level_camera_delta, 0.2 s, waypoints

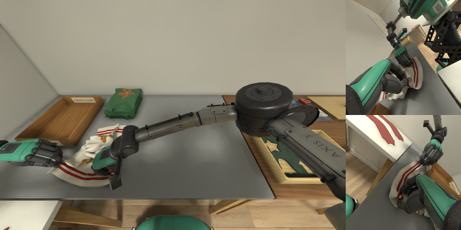R -236 465 163, -7 100 0, -100 -7 -5, 26, tips 15 27 124, 21 68 125, 4 68 125, -13 68 122, -28 70 109. L -425 416 171, 43 90 4, -90 43 -7, 0, tips 16 -46 121, 20 -57 125, 4 -56 124, -13 -52 122, -28 -54 109. Base. Head 0 36. Camera 481, 0 70 71, 100 0 0

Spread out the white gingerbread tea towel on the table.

R501503500500500500486t501513497i500493498m500497499r500495500l500495500 L499500500500501499501t502485493i500513495m500504498r500500500l500500500 B501500500
